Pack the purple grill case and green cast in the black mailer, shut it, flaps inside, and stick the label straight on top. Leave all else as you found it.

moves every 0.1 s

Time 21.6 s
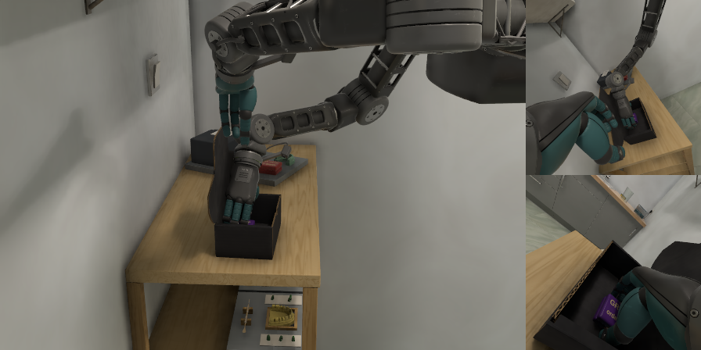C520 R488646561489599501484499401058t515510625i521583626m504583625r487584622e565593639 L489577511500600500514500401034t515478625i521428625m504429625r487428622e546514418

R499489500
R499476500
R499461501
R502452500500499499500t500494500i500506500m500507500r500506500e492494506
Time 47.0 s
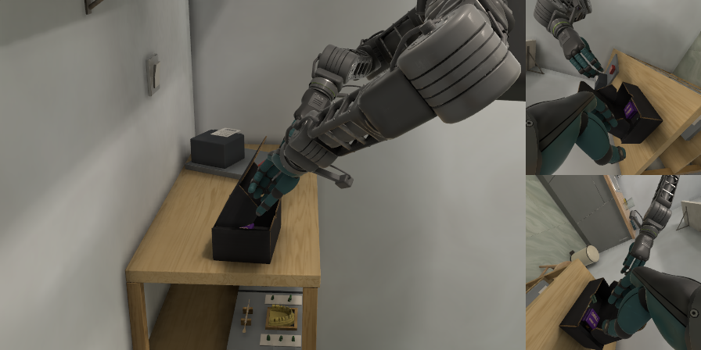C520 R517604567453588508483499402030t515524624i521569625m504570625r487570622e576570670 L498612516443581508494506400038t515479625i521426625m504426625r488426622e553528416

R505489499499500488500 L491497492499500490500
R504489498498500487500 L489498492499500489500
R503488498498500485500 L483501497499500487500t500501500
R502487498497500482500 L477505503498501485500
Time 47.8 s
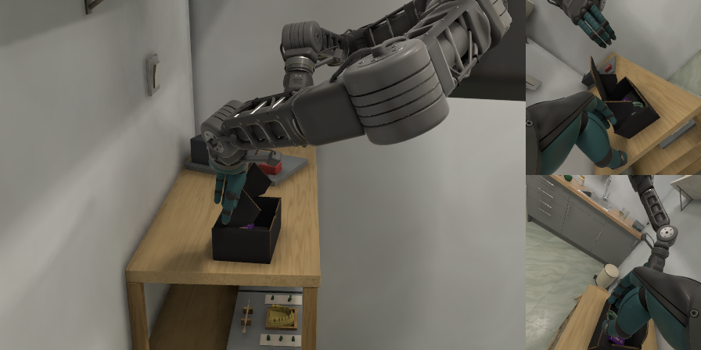C520 R521595565501600501483502402030t515524624i521569625m504570625r487570622e563565664 L482615515480598504492502400050t515486625i521421625m504421625r488420622e536540425

R490493493496502472500 L459515522496503477500
R489495492496502471500 L467518530496502480500
R489496493496502471500 L477520539496500484500
R489497493496502472500 L490521544497499489500
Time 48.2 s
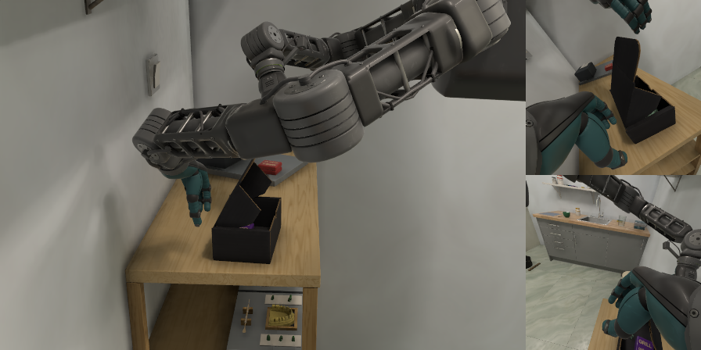C520 R518591561542591495482503402030t515524624i521569625m504570625r487570622e555566654 L467622526512599499489501401050t515486625i521421625m504421625r488420622e517552448

R490498493496502472500 L500520546498498493500e481513541
R490498492496502472500 L505519544498498495500
R490498492497502474500 L504516541498498497500
R492498494498502478500 L504514533499498497500
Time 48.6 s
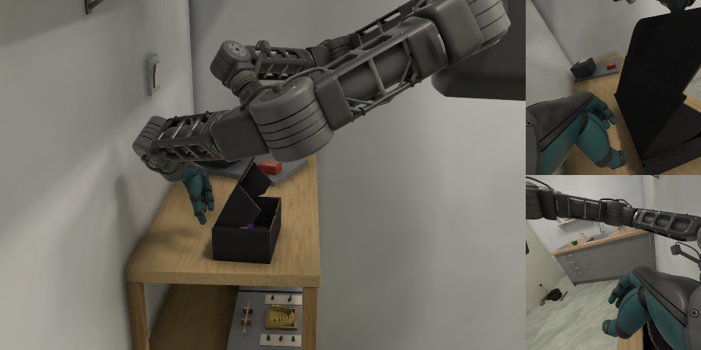C520 R515589558575566489481505402030t515524624i521569625m504570625r487570622e549567643 L467630545523597496491498400050t515486625i521421625m504421625r488420622e510557464

R495499495498501484500e493500486 L504509523500498498500
R498500497499501492500 L502505511
R499500499
hold
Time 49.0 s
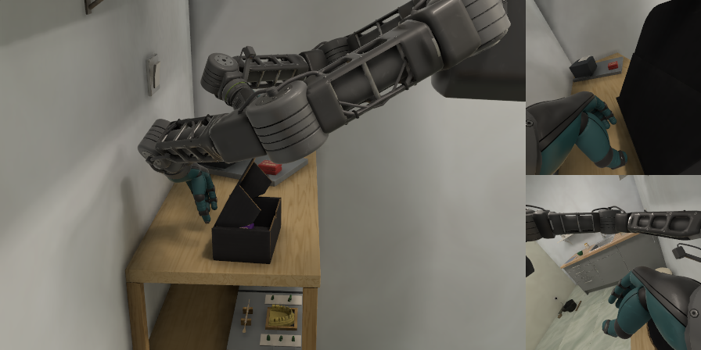C520 R514588556586550487481507402030t515524624i521569625m504570625r487570622e548568639 L468633554525597496493498400050t515486625i521421625m504421625r488420622e509559469

hold
hold
R499500500500500499500 L501500500
R493501501499500495500 L506502500
R489502501498499491500 L511504500
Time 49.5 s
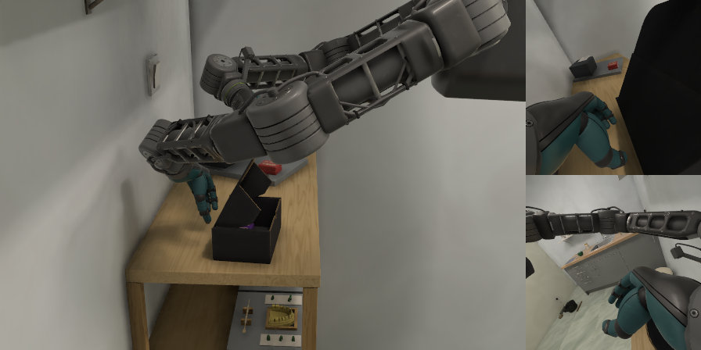C520 R513588557587547486481507402030t515524624i521569625m504570625r487570622e547567638 L469633554525597496493498400050t515486625i521421625m504421625r488420622e510560469

R493506499 L512504500499499500500
R500512498499500499500 L509503500
R508516499501500504500 L506502500500500499500
R511518499502500507500 Li501500500
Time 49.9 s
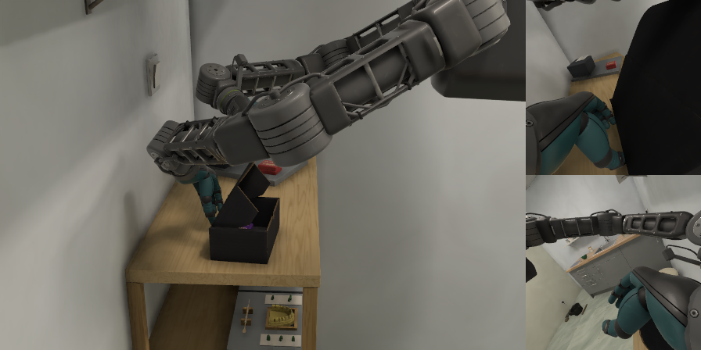C520 R513590556588545487483504402030t515524624i521569625m504570625r490568621e547569635 L472634554525597496494498400050t513486624i520421625m504421625r488420622e510560467

R511519499503501508500 Lt503500500
R509518500503502507500r497503501 Lt504500500
R507517500503501506500r497504501 Li502499500
R506516501503501506500 Lt506500500i503500500
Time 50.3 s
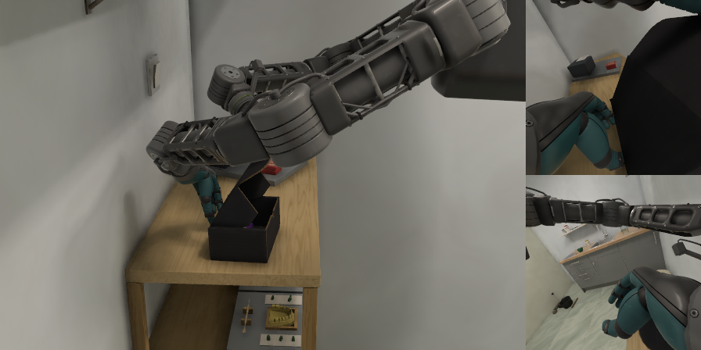C520 R517596555582556488483503401030t515524624i521569625m504570625r490569622e550571639 L472634554525597496494498400050t512486624i520421625m504421625r488420622e510560467

R506515500503502506500r496503500
R507515500503502506500r496502500 Lt506500500
R507514500503501506500r496501500 Lt506500500
R507514500502501507500r497500500 Li501500501
